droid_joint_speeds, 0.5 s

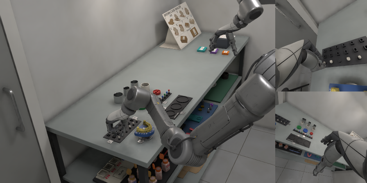R joints 56 77 -45 129 -119 80 -115, 515 -249 308, 0 0 -100, 100 0 0, 104, tips 9 -10 133, 25 112 135, 7 113 135, -11 113 131. L joints 31 17 -26 77 -4 -80 65, 724 266 37, 0 0 -100, -83 -56 0, 5, tips 16 -35 135, 17 -66 136, 7 -47 80, -11 -43 71. Torso joints 860. Base. Camera -137 938 843, 64 -60 -48, -72 -69 -8

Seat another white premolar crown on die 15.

[0.00, 0.00, 0.00, 0.00, 0.00, 0.00, 0.00, 0.00, 0.000, 0.000, 0.000, 0.000, 0.000, 0.000, 0.000, 0.000, 0.000, 0.000, 0.000, 0.000, -0.01, -0.01, -0.01, -0.05, -0.01, 0.05, 0.02, 0.95, 0.000, 0.000, 0.000, 0.000, 0.000, 0.000, 0.000, 0.000, 0.000, 0.000, 0.000, 0.000, 0.000, 0.000, 0.000, 0.000]
